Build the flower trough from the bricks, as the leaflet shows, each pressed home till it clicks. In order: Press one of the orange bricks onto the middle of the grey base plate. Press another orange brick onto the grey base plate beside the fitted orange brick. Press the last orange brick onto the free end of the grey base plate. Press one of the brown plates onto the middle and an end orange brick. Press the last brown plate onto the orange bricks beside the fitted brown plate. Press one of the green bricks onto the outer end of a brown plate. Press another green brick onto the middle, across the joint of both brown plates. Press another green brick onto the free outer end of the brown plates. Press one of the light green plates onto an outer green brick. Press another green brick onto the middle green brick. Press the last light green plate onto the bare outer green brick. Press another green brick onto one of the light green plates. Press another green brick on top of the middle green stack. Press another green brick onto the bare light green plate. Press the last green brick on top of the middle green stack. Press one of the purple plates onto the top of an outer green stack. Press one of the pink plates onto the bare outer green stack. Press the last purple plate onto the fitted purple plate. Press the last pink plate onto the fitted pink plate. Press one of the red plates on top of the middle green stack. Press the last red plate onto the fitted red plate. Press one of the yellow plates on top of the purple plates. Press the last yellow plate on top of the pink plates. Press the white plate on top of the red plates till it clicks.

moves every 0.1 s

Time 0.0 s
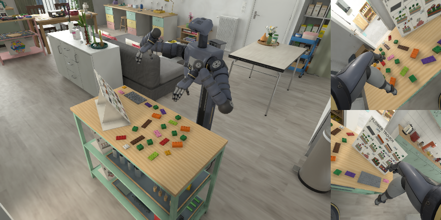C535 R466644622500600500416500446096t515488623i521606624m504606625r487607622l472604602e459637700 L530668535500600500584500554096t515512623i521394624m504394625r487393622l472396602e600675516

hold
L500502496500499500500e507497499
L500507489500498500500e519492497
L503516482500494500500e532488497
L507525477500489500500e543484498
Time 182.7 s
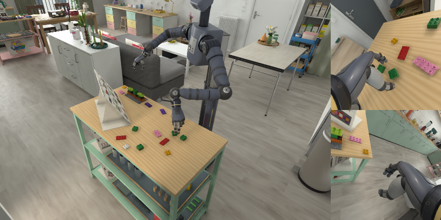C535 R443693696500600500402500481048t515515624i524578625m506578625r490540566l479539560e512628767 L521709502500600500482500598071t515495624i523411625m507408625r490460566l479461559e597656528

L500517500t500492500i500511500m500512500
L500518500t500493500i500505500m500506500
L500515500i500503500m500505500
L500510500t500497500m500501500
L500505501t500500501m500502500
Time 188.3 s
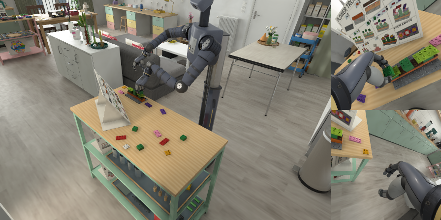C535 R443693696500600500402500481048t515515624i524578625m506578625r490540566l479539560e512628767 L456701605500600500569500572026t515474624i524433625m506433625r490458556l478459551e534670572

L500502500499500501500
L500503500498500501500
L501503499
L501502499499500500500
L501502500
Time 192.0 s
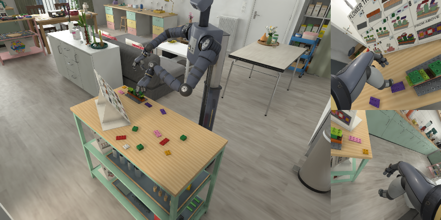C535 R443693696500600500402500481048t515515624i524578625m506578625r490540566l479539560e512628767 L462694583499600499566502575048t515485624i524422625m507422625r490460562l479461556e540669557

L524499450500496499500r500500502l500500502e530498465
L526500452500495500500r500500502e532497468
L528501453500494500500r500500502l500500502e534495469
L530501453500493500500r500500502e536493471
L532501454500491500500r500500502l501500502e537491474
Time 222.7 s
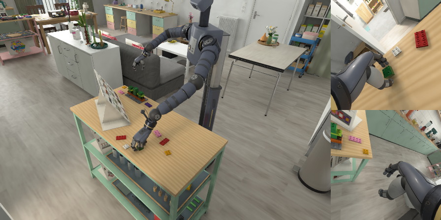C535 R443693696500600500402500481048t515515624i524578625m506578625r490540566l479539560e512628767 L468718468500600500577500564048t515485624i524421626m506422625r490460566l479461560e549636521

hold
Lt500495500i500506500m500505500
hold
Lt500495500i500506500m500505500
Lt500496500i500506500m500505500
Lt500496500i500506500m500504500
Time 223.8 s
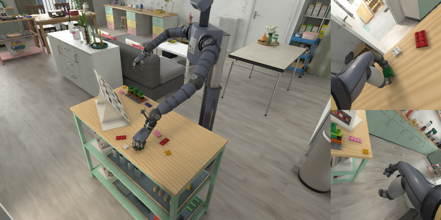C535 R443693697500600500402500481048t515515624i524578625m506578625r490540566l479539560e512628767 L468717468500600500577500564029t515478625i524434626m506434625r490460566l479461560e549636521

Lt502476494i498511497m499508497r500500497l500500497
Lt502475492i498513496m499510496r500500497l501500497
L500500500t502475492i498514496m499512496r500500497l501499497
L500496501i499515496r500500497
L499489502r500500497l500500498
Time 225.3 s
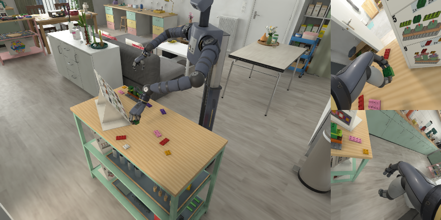C535 R443693696500600500402500481048t515515624i524578625m506578625r490540566l479539560e512628767 L456704516500600500566500575026t515475624i524435626m506434625r490458557l478458551e549630518

L493490554501492500500
L494490554501492499500
L495490554500493499500
L496490554500493500500e474505519
L496491554500493500500e473504521
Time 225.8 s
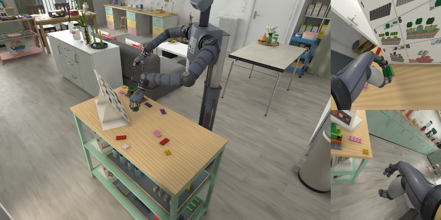C535 R443693696500600500402500481048t515515624i524578625m506578625r490540566l479539560e512628767 L453699545499600500554500584026t515475624i523435626m506434625r490458556l478458551e538633526

L495491554500494499500e472505524
L496492554500496499500e472506527
L495492554e474505528
L495492554e475505530
L495493554500501500500e476503531
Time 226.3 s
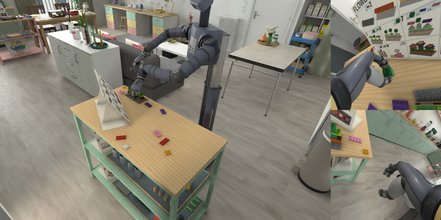C535 R443693697500600500402500481048t515515624i524578625m506578625r490540566l479539560e512628767 L450694575500600500550500586026t515475624i523435626m506434625r490458556l478458551e523636540

L495493554500504500500
L494493554501507499500
L493493554501510499500
L493493554500512500500
L494494551500512501500e484497531
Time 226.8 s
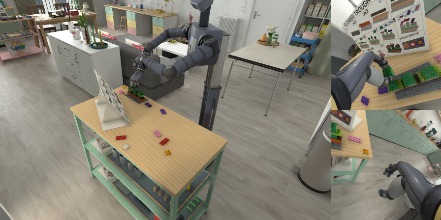C535 R443693697500600500402500481048t515515624i524578625m506578625r490540566l479539560e512628767 L446691604501600500564500577026t515475624i523435626m506434625r490458556l478458551e512637558

L495495546500509501500e487496529
L496501532500506500500e492499523
L498508516
L500509503
L500505499
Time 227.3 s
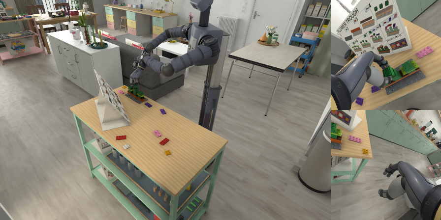C535 R443693697500600500402500481048t515515624i524578625m506578625r490540566l479539560e512628767 L444693616500600500569500572026t515475624i523435626m506434625r490458556l478458551e508637568

hold
hold
hold
hold
L501502500500498501500
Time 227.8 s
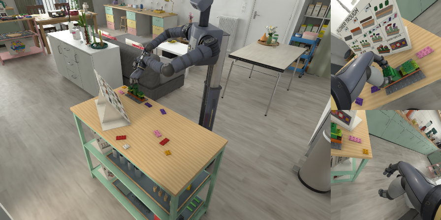C535 R443693697500600500402500481048t515515624i524578625m506578625r490540566l479539560e512628767 L444693616500600500569500572026t515475624i523435626m506434625r490458556l478458551e508637568

L501504500499497502500
L501504501499498501500
L501502501
L500501500
hold
L500501499
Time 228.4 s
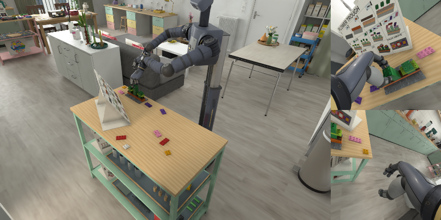C535 R443693697500600500402500481048t515515624i524578625m506578625r490540566l479539560e512628767 L444694616499600499567501574026t515475624i523435626m506434625r490458556l478458551e508639569

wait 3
L500502500
hold
hold
L500501499
hold
L499501498
L499502498
L500502499
L501502500
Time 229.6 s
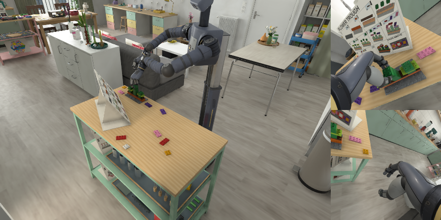C535 R443693697500600500402500481048t515515624i524578625m506578625r490540566l479539560e512628767 L444694615499600499567501574026t515475624i523435626m506434625r490458556l478458551e509639569

hold
L500502500
hold
L500503500
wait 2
L501506500t503470490i498516495m500513495r500499500
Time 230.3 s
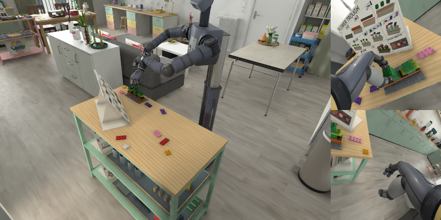C535 R443693697500600500402500481048t515515624i524578625m506578625r490540566l479539560e512628767 L444695615499600499567502574026t515475624i523435626m506434625r490458556l478458551e509639569

L501510500t504460483i497521492m500518492
L502514500t505459482i497522492m499519491
L502515501
L502519501
L503521501
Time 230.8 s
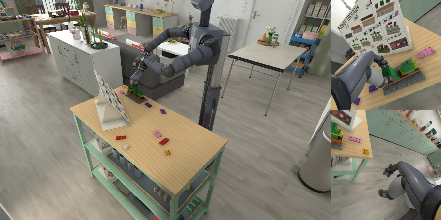C535 R444693697500600500402500481048t515515624i524578625m506578625r490540566l479539560e512628767 L444696616497600499567503574025t514474624i523435626m505434624r490457556l478458551e509640569

L503521500
hold
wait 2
L502516500
L502511500
L501507499
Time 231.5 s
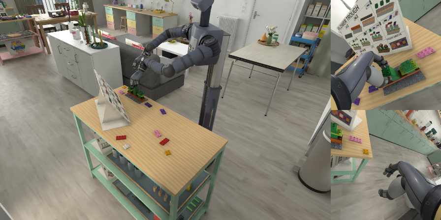C535 R444693697500600500402500481048t515515624i524578625m506578625r490540566l479539560e512628767 L444696616497600499567503574025t514474624i523435626m505434624r490457556l478458551e509640569

L501503499
L501503499
hold
hold
L501503500t502478494i499512497m500510497
L501501500t499500500i500501500m500501500e499497499
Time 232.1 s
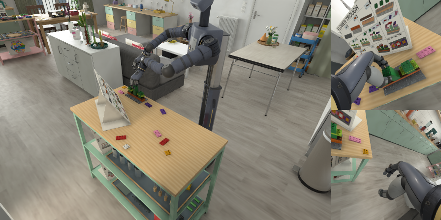C535 R443693697500600500402500481048t515515624i524578625m506578625r490540566l479539560e512628767 L444696616498600499567502574025t514475624i523435626m505434624r490457556l478458551e509640569

L501497500t500502500i500499500m500499500
L501492499t500502500i500497500m500497500
L504483495501500499500t500502500i500496500m500496500
L509480489501501499500t501506499i500492499m500492500r500501502l500501501
L519492478500503500500t501508500i500490500m501490501r500502504l501502505
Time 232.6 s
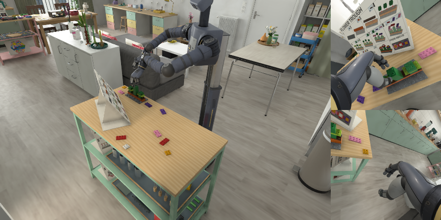C535 R443693697500600500402500481048t515515624i524578625m506578625r490540566l479539560e512628767 L446690613500600500568500574036t514480624i523429626m505429624r490458557l478458551e509637565

L528507467500504500500t501506500m501494501r500501503l500501503e519503458
L534519463500505499500t500502500i501496500m501497500r500501506l501501505e525506456
L535524465500505499500l501501504e528508459
L534529468500503499500m500499500r500501505e529509465
L531530471500502499500r500500502l500500502
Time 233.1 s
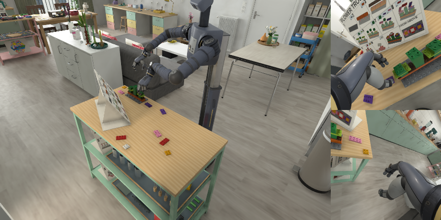C535 R443693696501600500402501481048t515515624i524578625m506578625r490540566l479539560e512628767 L464699596500600500573500568048t515485624i524422625m506422625r490460564l479461558e523640544

L525530475r500500502l500500501
L519528480r500500501
L512521486
L507515492
L503508496
